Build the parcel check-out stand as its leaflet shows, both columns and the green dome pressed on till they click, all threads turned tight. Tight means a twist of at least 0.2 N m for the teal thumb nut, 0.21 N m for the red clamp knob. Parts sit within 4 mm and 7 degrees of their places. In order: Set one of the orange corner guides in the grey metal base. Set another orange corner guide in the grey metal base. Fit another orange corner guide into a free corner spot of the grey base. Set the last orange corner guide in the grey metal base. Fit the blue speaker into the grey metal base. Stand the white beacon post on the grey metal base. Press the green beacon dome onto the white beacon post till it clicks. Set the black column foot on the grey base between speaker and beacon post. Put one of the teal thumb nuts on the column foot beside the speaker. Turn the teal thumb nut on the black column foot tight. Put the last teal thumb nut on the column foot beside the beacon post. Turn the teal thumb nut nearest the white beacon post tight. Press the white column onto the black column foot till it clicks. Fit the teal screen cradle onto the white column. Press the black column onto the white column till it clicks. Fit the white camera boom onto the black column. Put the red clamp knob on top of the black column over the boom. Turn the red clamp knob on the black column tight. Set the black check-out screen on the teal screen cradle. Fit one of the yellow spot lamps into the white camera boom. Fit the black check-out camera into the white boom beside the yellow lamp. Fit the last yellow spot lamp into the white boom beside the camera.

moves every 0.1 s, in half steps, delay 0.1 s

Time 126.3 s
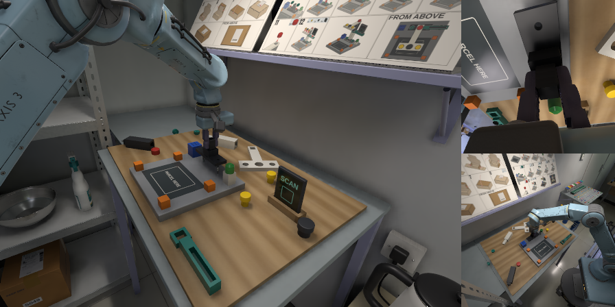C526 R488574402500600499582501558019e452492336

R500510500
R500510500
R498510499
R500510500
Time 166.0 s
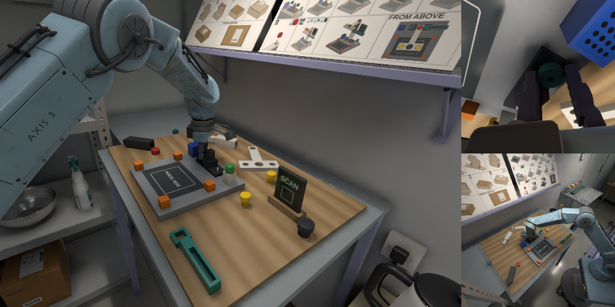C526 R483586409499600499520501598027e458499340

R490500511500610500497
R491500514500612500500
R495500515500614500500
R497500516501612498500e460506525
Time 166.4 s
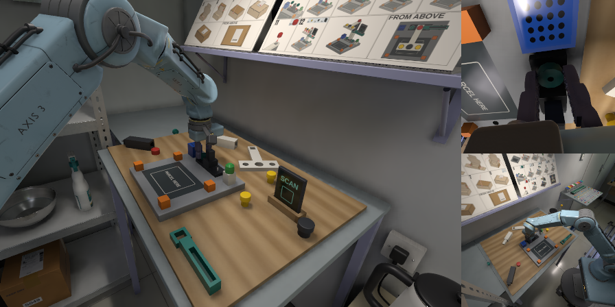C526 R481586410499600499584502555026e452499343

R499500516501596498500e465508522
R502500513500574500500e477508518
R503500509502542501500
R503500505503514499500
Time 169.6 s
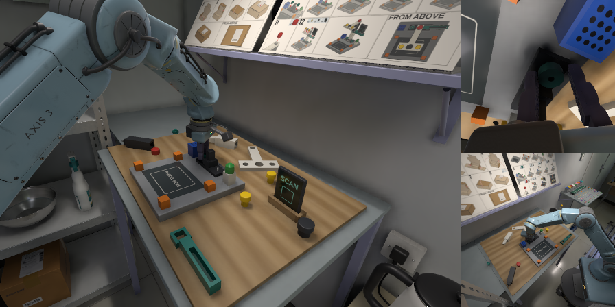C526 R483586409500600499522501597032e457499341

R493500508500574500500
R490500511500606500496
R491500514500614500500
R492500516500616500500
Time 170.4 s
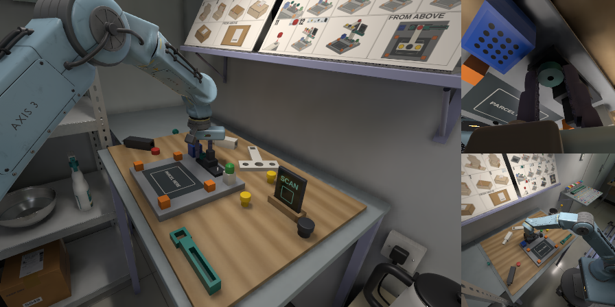C526 R480586412499600498600501497026e447500347

R499500497503446499500
R498500487500396500500
R501500485500386500500
R504500487500386500500
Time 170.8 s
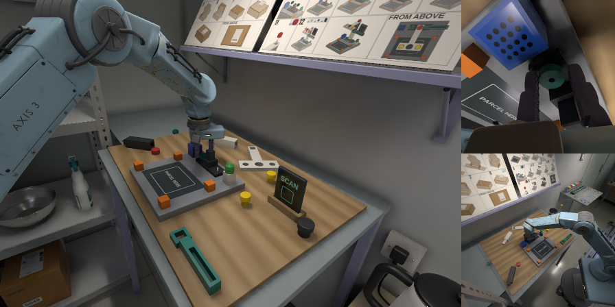C526 R480586412499600499597501525031e448500346

R509498486500388500500
R512500489500390500500
R513500492502390501500
R509500499502432501493
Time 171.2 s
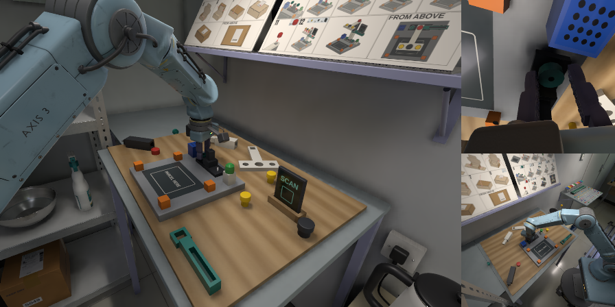C526 R482586409500600499536501593031e455499342

R501500504500518500500
R491500510500584500500
R487500513500608500500
R489500515500614500500
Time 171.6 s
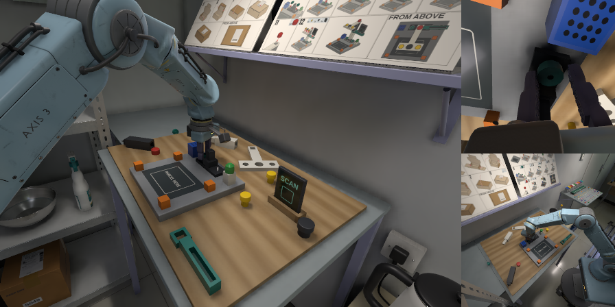C526 R482586409499600499554501584031e456499341

R492500518500614500500
R496500518503612499500
R501500517503598499500
R502500494499458502496
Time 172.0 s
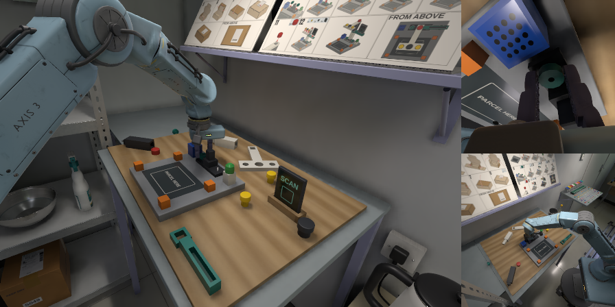C526 R480586412499600499598501519027e449500346

hold
hold
R503500499500488500500
hold
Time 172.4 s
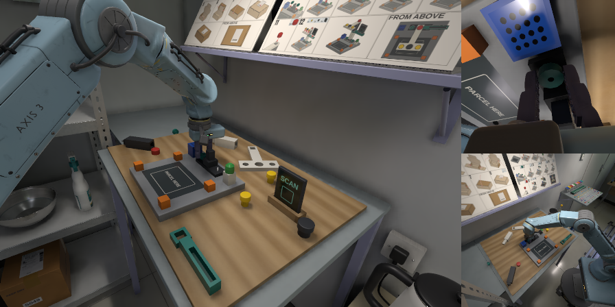C526 R480586411498600499589502545026e450499345

R500500500500500500490
hold
hold
hold
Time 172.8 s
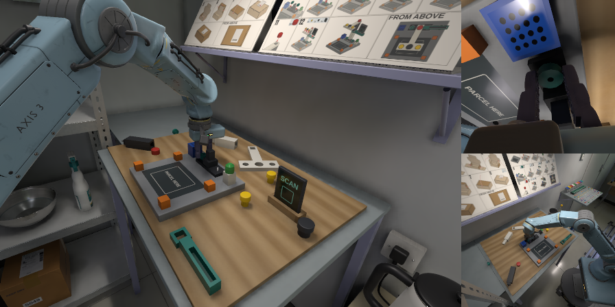C526 R480586411499600499589502545025e450499345

R500500500501508498500
R499500502501520498500
R497500503501528498500
R497500503499528497500
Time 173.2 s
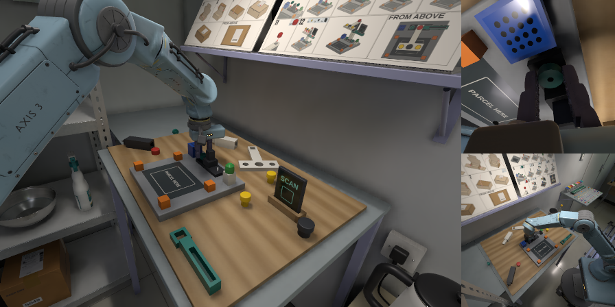C526 R480586411499600499593501537025e450499345

R499500504499524497500
R499500502501516498500
R499500502500510500500
R497500501500510500500
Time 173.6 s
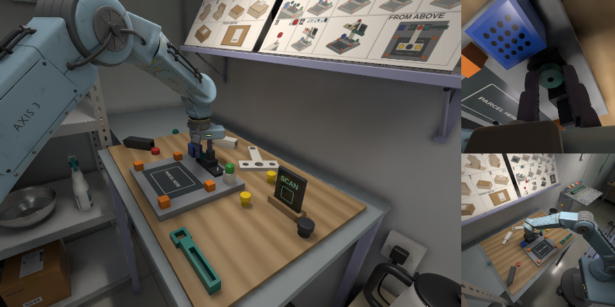C526 R480587412500600499597501525025e448500346

R497500501500510500500
R497500501500508500500
R497500501500508500500
hold
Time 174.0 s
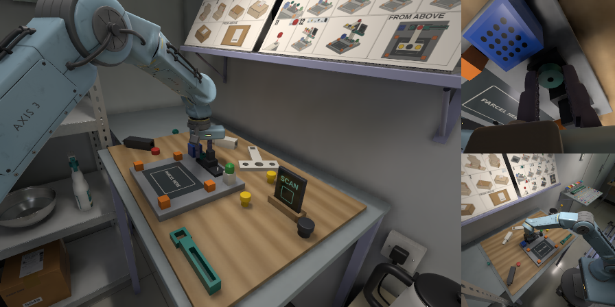C526 R480587412500600499598500520025e448500346

hold
R498500499500502500510
hold
hold
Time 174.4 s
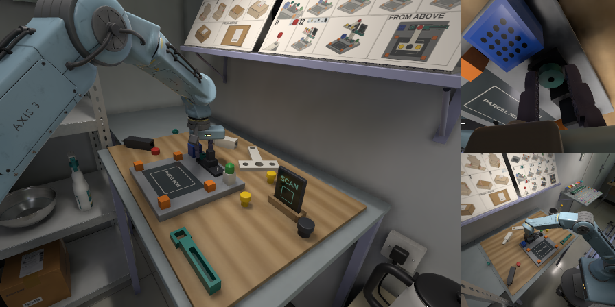C526 R480587412500600499598500519033e448500346

hold
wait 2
R496500501
R492498499
R494494498
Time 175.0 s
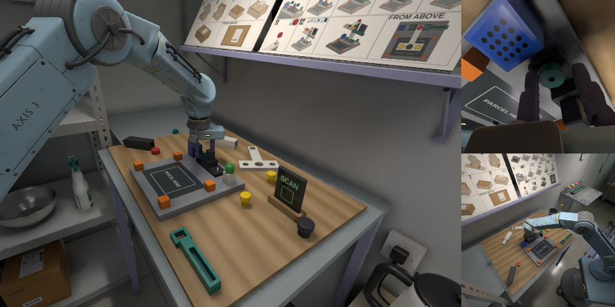C526 R480587412500600499598500519036e447499346

R499486497
R501472498
R499460502500502500500
R498454508502508501500
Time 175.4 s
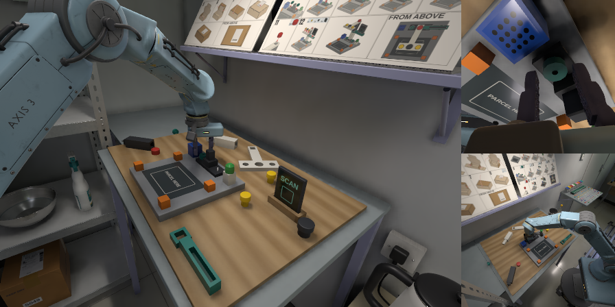C526 R479583412500600499598500518036e446498345

R495454515504516501500
R489464528510532503500
R484476543515548507500
R478488556518560510500
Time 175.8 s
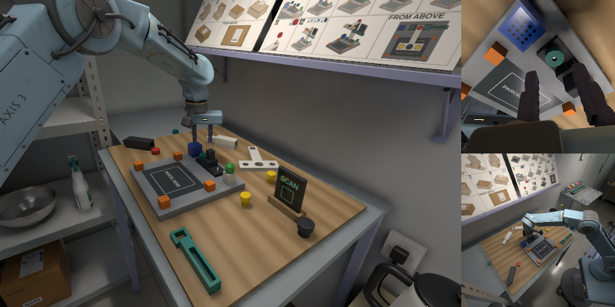C526 R478575414499600501600501509036e444496344

R475494563519570513500
R474498565520574517500
R474498565518574521500
R474502565519574525500
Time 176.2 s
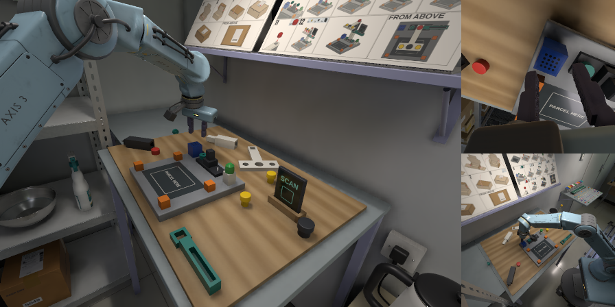C526 R473572428495598518590512457036e441499348

R474506567518572527500
R474510565518570529500
R474512565517570533500
R474512565515570537500
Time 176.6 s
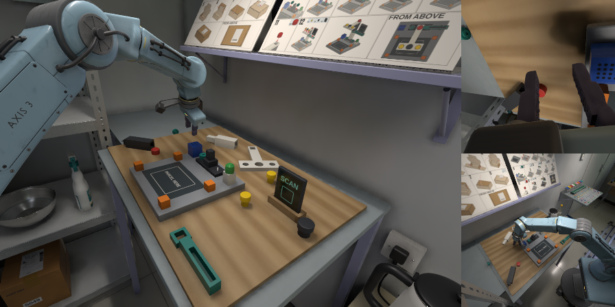C526 R467573442491593535551534421036e438504353

R477512564515566539500
R475514563515566543500
R475514563515564545500
R478514562512562546500
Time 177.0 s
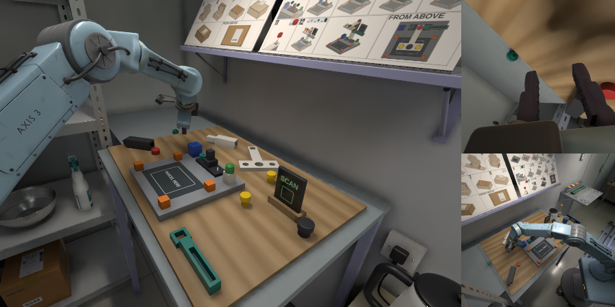C526 R462576457487585551495550414036e436510359

R476520561511560550500
R476522560512556552500
R479524558514556555500
R479526558510554558500
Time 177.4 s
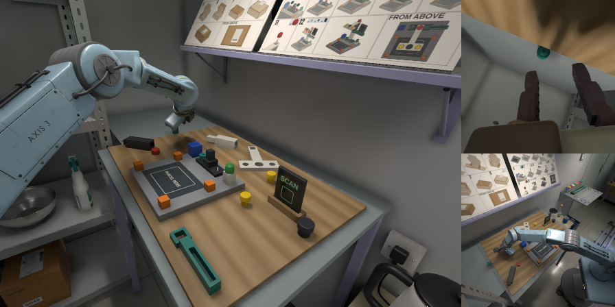C526 R457580470484575564441545433036e435520364

R477526558510550560500
R479524552509542556500
R482520542508534547500
R488514530506524533500
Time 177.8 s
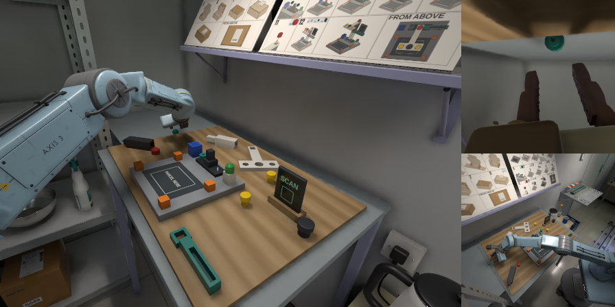C526 R452586482481562576408516464036e435531369

R494508519504514520500
R498502508503506509500
hold
R500500500
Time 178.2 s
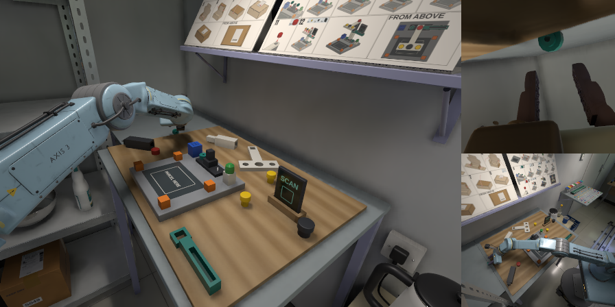C526 R450588487481556580403500477036e435537371

hold
R499504502
R496518507500498500500
R493532515
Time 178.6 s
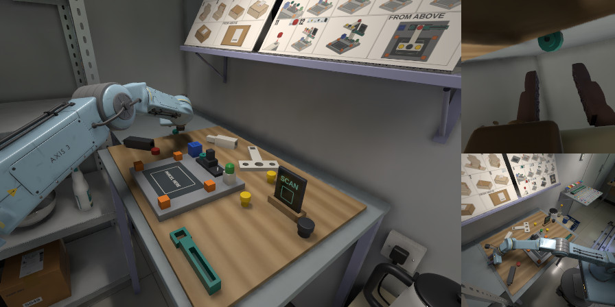C526 R450588487481556581403500477036e435537371

R492538518500496500500
R492532516
R494522511502498501500
R494512504
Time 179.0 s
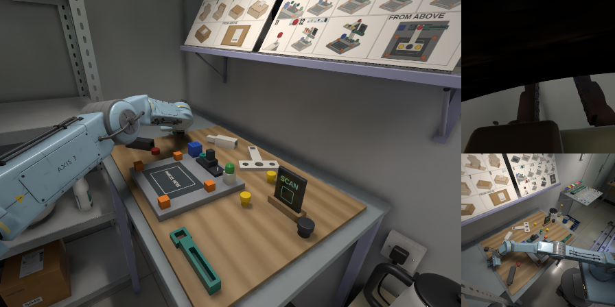C526 R448595490479556580403499475036e436548373

R497504501
hold
hold
R500500500500500500465
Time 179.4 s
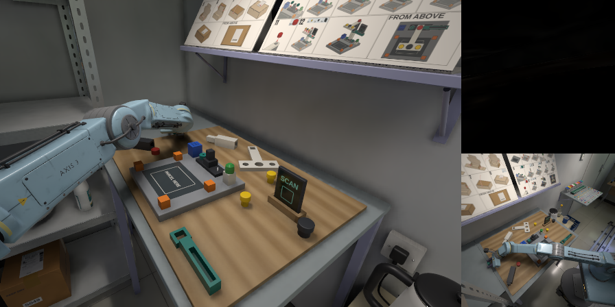C526 R448597491478555580403500474036e436550374

hold
R500500500
hold
hold
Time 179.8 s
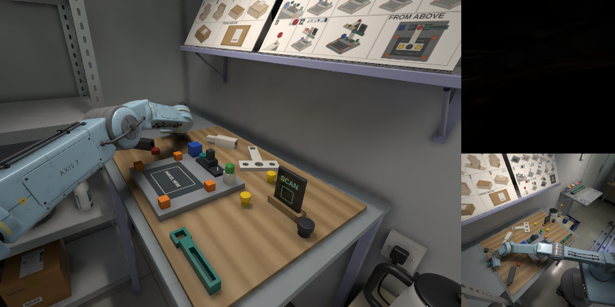C526 R448597491478555580403500474028e436550374

hold
hold
hold
R500492500
R501484496
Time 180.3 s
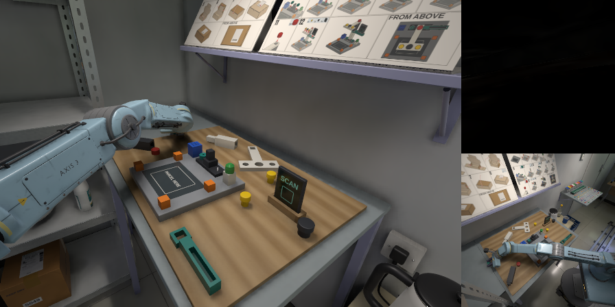C526 R448597491478555580403500474027e436550374

R500472481500496500500
R500462462500492500500
R498458441498488499500
R497462425498486499500e514394463
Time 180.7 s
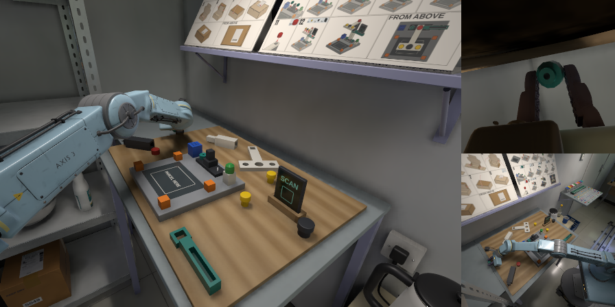C526 R448591487476555580404500472027e436539371

R495462412498482499500
R497458394497478501500
R499460382497476501500
R499468374498476499500
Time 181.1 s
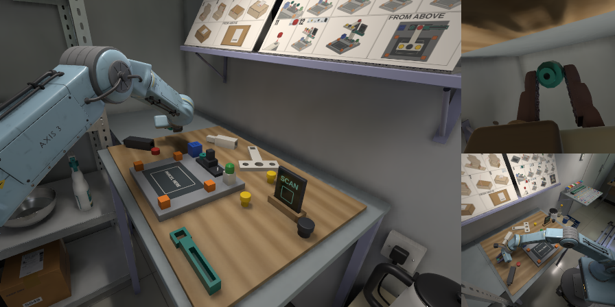C526 R447582468467556576408500460027e441516361

R501478374498476499500
R506488373497474501500
R511500371499474502500
R515510377499476502500
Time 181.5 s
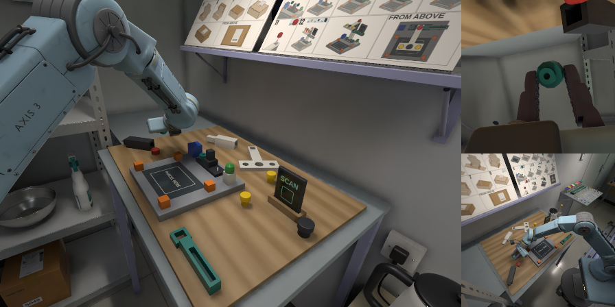C526 R447577441454556569417500444027e448498345

R519520384499476502500
R523528398501478503500
R524532421501482503500
R517526449500488500500
